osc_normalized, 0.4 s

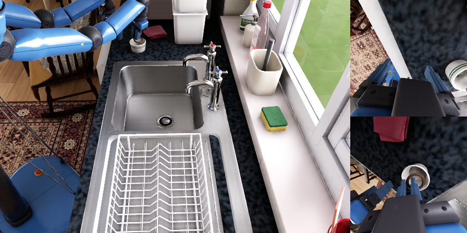R 751 -64 246, 7 34 -94, 0 -94 -34, 14. L 711 85 210, 0 0 -100, 25 -97 0, 94. Camera -98 -1121 1006, 52 48 -71, 68 -73 1

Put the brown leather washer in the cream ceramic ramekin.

[0.003, 0.001, -0.194, 0.000, 0.000, 0.000, 1.00, 0.000, 0.000, 0.000, 0.000, 0.000, 0.000, -1.00]
